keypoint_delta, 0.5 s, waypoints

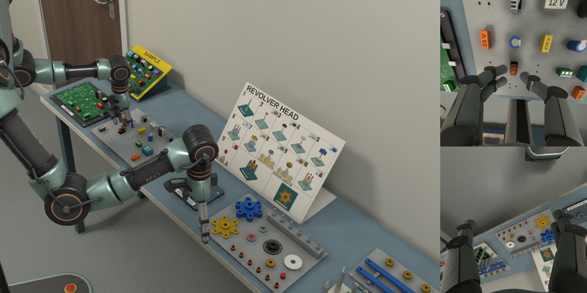R -1 1002 929, 0 100 0, -30 0 95, 126, tips 0 -75 146, 12 74 147, -12 74 147. L -292 1198 1557, -3 100 3, 68 4 -73, 21, tips 0 19 146, 12 -18 147, -12 -18 146. Base. Camera 1245, 4 64 77, 100 -6 0

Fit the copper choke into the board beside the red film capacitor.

R500500500 L499500501497500504503501497t500499500i500501500m500501500 B500500500
